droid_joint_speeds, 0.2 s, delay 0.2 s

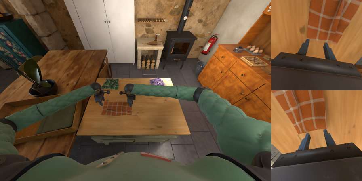R joints 56 25 -89 104 57 -84 -7, 615 48 844, -1 0 -100, 100 -4 -1, 46. L joints 34 55 -59 111 56 -83 -43, 627 321 844, -1 0 -100, -100 4 1, 49. Torso joints 855. Base. Head 0 50. Camera 141 4 1609, 64 0 -77, 0 -100 0

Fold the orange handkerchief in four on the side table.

[-0.03, -0.06, 0.00, -0.23, -0.02, 0.10, -0.13, 0.58, 0.02, -0.13, -0.03, -0.23, -0.04, 0.06, -0.10, 0.58, 0.000, 0.000, 0.000, 0.00, 0.00, 0.00]
